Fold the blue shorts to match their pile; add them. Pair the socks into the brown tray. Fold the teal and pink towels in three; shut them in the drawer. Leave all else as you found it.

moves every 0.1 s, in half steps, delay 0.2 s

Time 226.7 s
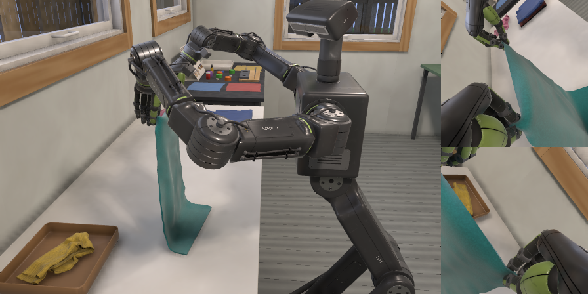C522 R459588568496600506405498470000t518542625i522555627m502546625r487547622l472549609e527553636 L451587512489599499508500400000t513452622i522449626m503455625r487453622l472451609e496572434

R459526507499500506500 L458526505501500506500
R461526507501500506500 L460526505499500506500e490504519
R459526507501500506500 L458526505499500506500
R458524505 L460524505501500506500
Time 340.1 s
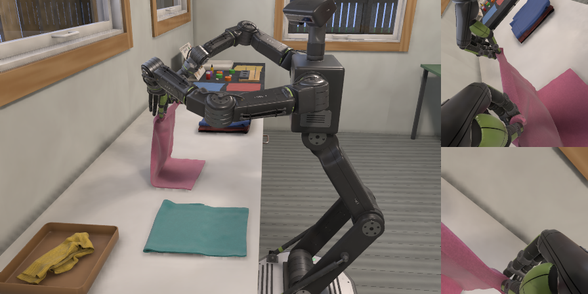C522 R450613660496600506401495513000t517535624i522551626m505544624r487547622l472549609e529548709 L442612606486599501491500400000t518450622i522434625m505436625r487441622l473438609e499586537

hold
hold
hold
hold
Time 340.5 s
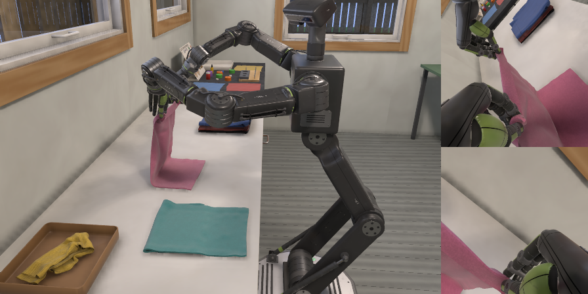C522 R450613660496600506401495513000t517535624i522551626m505544624r487547622l472549609e529548709 L442612606486599501491500400000t518450622i522434625m505436625r487441622l473438609e499586537

hold
R511506493500502500500 L508510492502502500500
R517516484500504498500 L513524485502504498500
R520522479499504496500 L514528480
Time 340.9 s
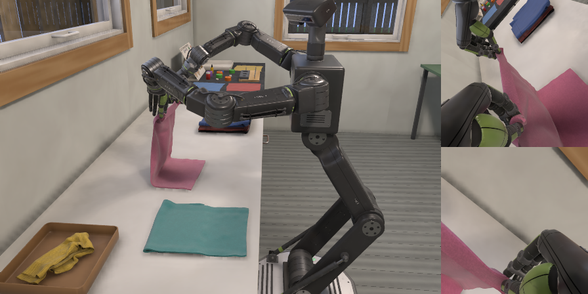C522 R450613660495600506401495513000t517535624i522551626m505544624r487547622l472549609e529548709 L443612605486599501490500400000t518450622i522434625m505436625r487441622l473438609e499586537

R520522481499504496500 L514528480500502498500
R521520483499504496500 L514528480500504498500
R520520481 L516528482500504498500
R518522481499502496500 L514528480500502498500
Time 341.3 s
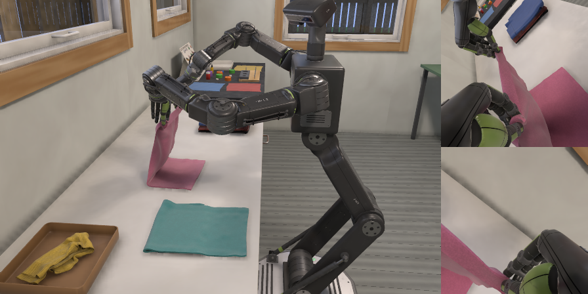C522 R454619656498600505401497516000t517535624i522551626m505544624r487547622l472549609e528549708 L445619601488599502488500401000t518450622i522434625m505436625r487441622l473438609e501590533

R521522483501504496500 L516528482500504498500e509510484
R526522488502504498500 L522524487500504498500
R531520493500504500500 L529522491
R534522496 L532520495500502500500
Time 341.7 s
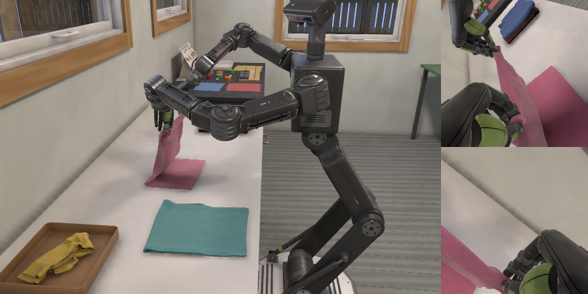C522 R458624652501600506402500519000t517535624i522551626m505544624r487547622l472549609e526550705 L448626597489599502485500401000t518450622i522434625m505436625r487441622l473438609e504594529

R534520496500504500500e500500500 L532518497500504500500
R534522496500504500500e497502495 L532520497
R534522494500504500500e497502497 L534522494500502500500
R532522495 L533520492500502500500
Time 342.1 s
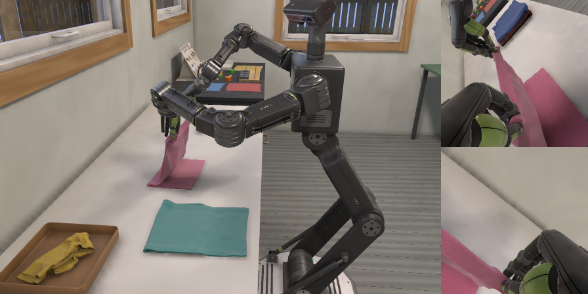C522 R465629651501600505402500521000t517535624i522551626m505544624r487547622l472549609e526551705 L455631596489599502484500401000t518450622i522434625m505436625r487441622l473438609e507597524

R532520495500504500500 L532520495500504500500
R534524494 L532522497
R534526494500504498500 L532524497500502498500
R534526496500504498500 L532524495500502498500
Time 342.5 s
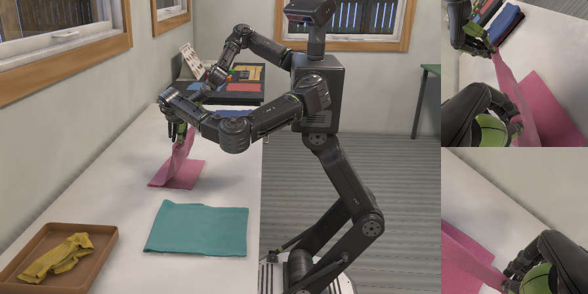C522 R472634650501600505403499524000t517535624i522551626m505544624r487547622l472549609e525552705 L461636595489599502482500402000t518450622i522434625m505437625r487441622l473438609e510600519

R532526497500504500500 L532524495500504500500
R534528494500504500500 L534524494
R534526494500504500500 L534524496500504500500
R532526495500504500500 L532524497
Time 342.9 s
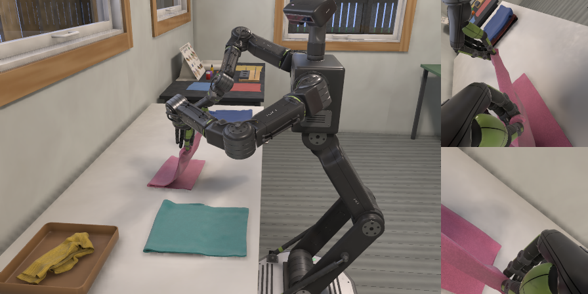C522 R478640649501600505404500527000t517535624i522551626m505544624r487547622l472549609e523554704 L468642594490599502480500402000t518450622i522434625m505437625r487441622l473438609e514603515

R530524497e491510490 L530524497500502500500
R520514498500502500500 L520514498
hold
hold
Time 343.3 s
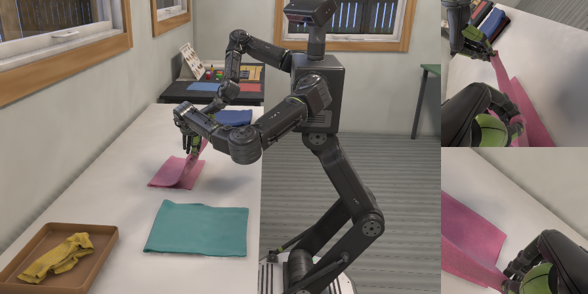C522 R485646647502600505404500529000t517535624i522551626m505544624r487547622l472549609e521557703 L474647593490599503478500402000t518450622i522434625m505437625r487441622l473438609e517605512

hold
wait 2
R501498504 L500498502
hold
L500496502
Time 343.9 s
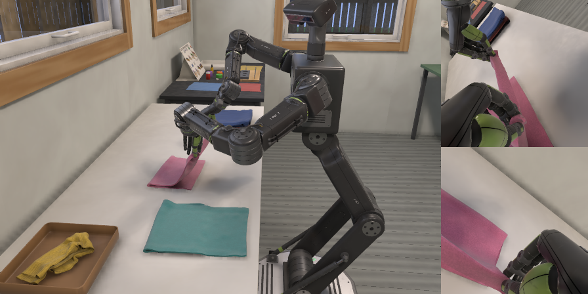C522 R485646647502600505404500529000t517535624i522551626m505544624r487547622l472549609e521557702 L474647593490599503478500402000t518450622i522434625m505437625r487441622l473438609e518605511

hold
hold
R490482502 L493480504
R480466504 L483462506e482480512
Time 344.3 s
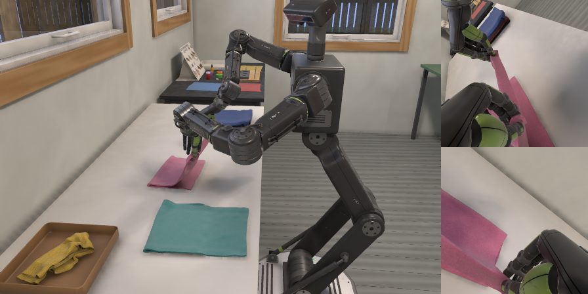C522 R485646648502600505404500529000t517535624i522551626m505544624r487547622l472549609e521557702 L474647593490599503478500402000t518450622i522434625m505437625r487441622l473438609e518605512

R477458507498498500500 L477454505
R477460507 L477454505
R475460506 L479454507500498500500
R477460505500498500500 L479454507
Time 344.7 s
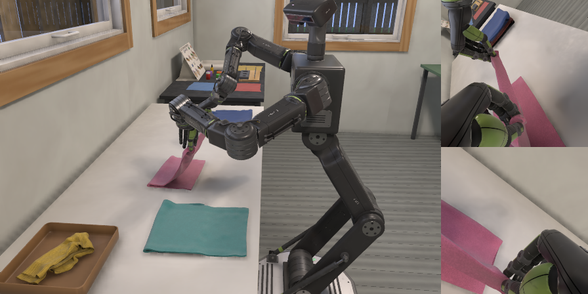C522 R480640648501600505404500529000t517535624i522551626m505544624r487547622l472549609e523555704 L470640593490599503478500402000t518450622i522434625m505437625r487441622l473438609e515602513

R477458505e511478502 L479454505
R477458505 L477454505
R477460505 L477454505
R477460507 L479456507498498500500
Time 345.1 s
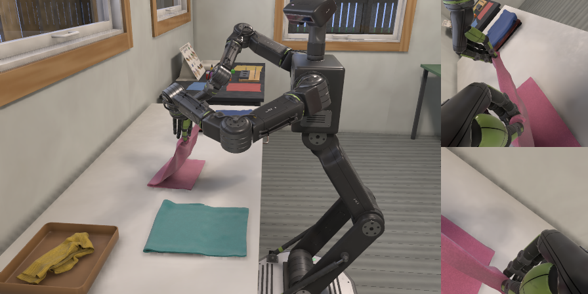C522 R474631649501600505404500528000t517535624i522551626m505544624r487547622l472549609e526551705 L464630594490599503479501402000t518450622i522434625m505437625r487441622l473438609e511598517

R477460507500498500500 L479454505
R477458507 L479454505
R479460505500498502500 L479454505
R480460504500496502500 L481454506500498502500
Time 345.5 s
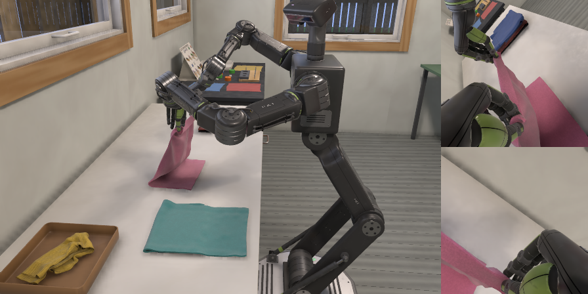C522 R469623650502600505404500527000t517535624i522551626m505544624r487547622l472549609e527548705 L459621595490599502480500402000t518450622i522434625m505437625r487441622l473438609e507594521

R480460504500496500500e506488499 L481454506500496502500
R481460506e505488497 L482458504
R491474504500498500500e502494498 L490472502500498500500
hold
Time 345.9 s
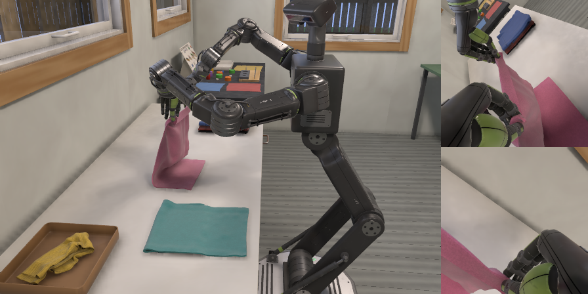C522 R463614651501600505403500525000t517535624i522551626m505544624r487547622l472549609e529545706 L454611596489599502481500402000t518450622i522434625m505437625r487441622l473438609e504589526

R502498500
L502498500
hold
hold
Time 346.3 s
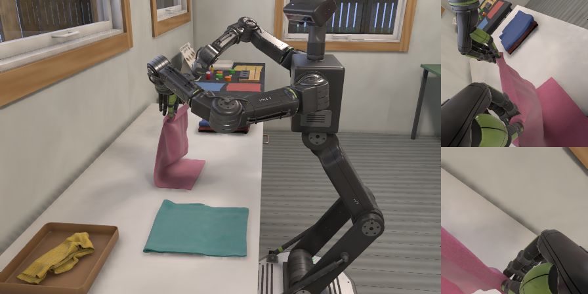C522 R462612652501600505403500524000t517535624i522551626m505544624r487547622l472549609e529544705 L453609596490599502482500402000t518450622i522434625m505437625r487441622l473438609e503587527

R485498506 L485500506
R467500508500498500500 L467500508498498500500
R459502509 L461500509
R465504508 L465502508
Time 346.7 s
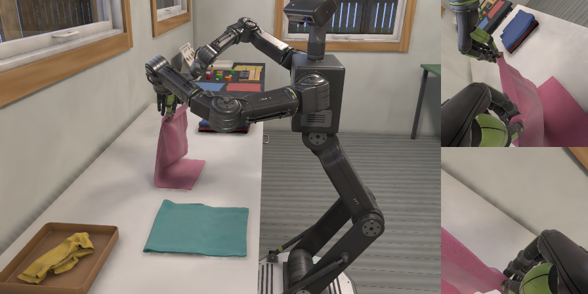C522 R460612652501600505403500524000t517535624i522551626m505544624r487547622l472549609e529545705 L450609597490599502482500402000t518450622i522434625m505437625r487441622l473438609e503587529

R493510504 L492510502
R520520498 L522520497
R534524494498502502500e503502503 L534526494e512516473
R534526494e500502502 L534526494500502500500
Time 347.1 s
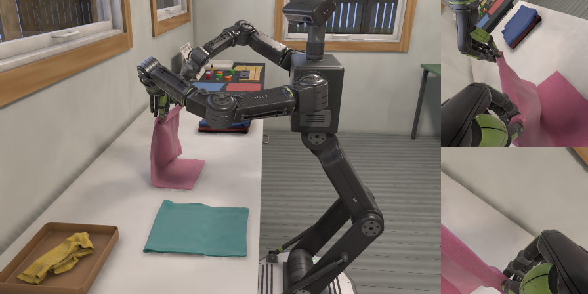C522 R455615653502600505403500523000t517535624i522551626m505544624r487547622l472549609e526547704 L445612598490599501483500402000t518450622i522434625m505437625r487441622l473438609e500586534

R532528495500502500500 L532526495
R530530495 L530528495
R530530497 L530530495500502500500
R530526497500502500500 L532526495
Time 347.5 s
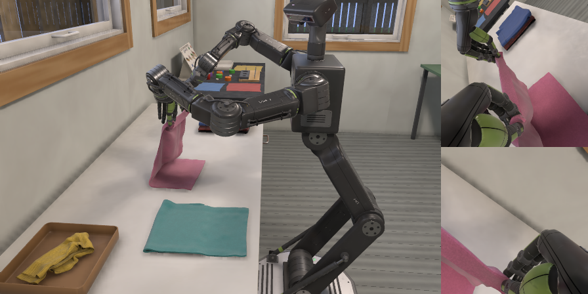C522 R462621651501600505403500524000t517535624i522551626m505544624r487547622l472549609e527548705 L452618597490599501482499402000t518450622i522434625m505437625r487441622l473438609e504590528

R532526495500504500500 L534526494
R532526495 L532526495500502500500
R530526495500502500500 L530526495
R530526495e495506495 L530526497502502498500
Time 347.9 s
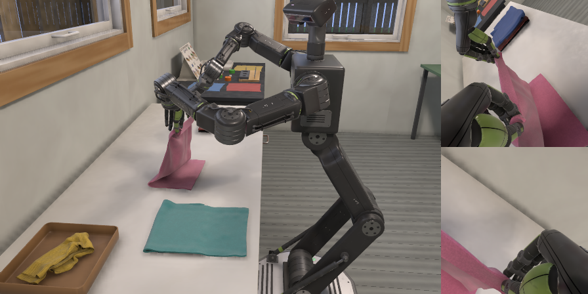C522 R468628651501600505403500526000t517535624i522551626m505544624r487547622l472549609e526550705 L459624595489599501481499402000t518450622i522434625m505437625r487441622l473438609e507594522

R530528495500502498500e494506493 L530526495
R530526495 L530526495500502500500
R530526495500502500500 L532526495
R530526497500504500500 L532524497500504500500
